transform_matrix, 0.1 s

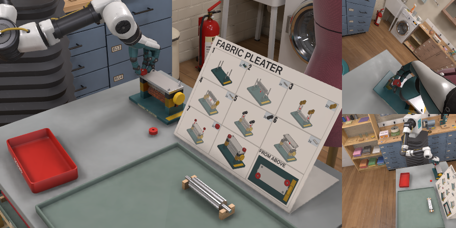R 423 -335 113, -1 0 -100, 68 74 -1, 16, tips 17 32 123, 24 62 124, 5 63 125, -10 42 56, -21 41 51. Base. Camera 429 -1702 786, 5 85 -52, 100 -6 0
matrix: -0.737 0.675 -0.006 0.423 0.675 0.737 -0.004 -0.335 0.001 -0.007 -1.000 0.113; gripper: 0.016; thumb: 0.017 0.032 0.123; index: 0.024 0.062 0.124; middle: 0.005 0.063 0.125; ring: -0.010 0.042 0.056; little: -0.021 0.041 0.051
base: 0.000 0.000 0.000

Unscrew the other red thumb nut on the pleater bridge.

matrix: -0.954 0.300 -0.003 0.424 0.301 0.954 -0.005 -0.336 0.002 -0.006 -1.000 0.114; gripper: 0.001; thumb: 0.015 0.057 0.113; index: 0.022 0.050 0.120; middle: 0.005 0.050 0.119; ring: -0.010 0.044 0.056; little: -0.021 0.042 0.050
